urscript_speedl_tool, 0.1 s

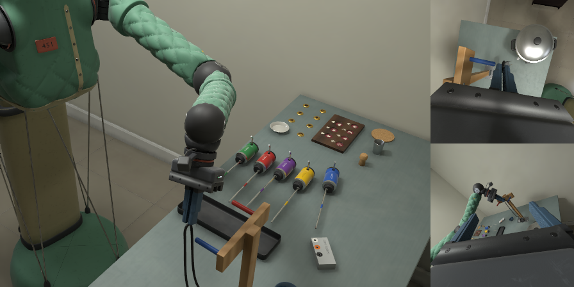R -460 671 788, 99 7 -8, -10 43 -90, 110. L -11 811 830, -11 89 -45, -82 17 55, 5. Camera 2051, 3 59 81, 100 -5 0

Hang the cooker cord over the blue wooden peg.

speedl(in_tool([0.000, 0.000, 0.000, 0.00, 0.00, 0.00]), a=5) # right
rq_move(0) # right
speedl(in_tool([-0.007, -0.059, 0.009, 0.00, 0.00, 0.00]), a=5) # left
rq_move(255) # left
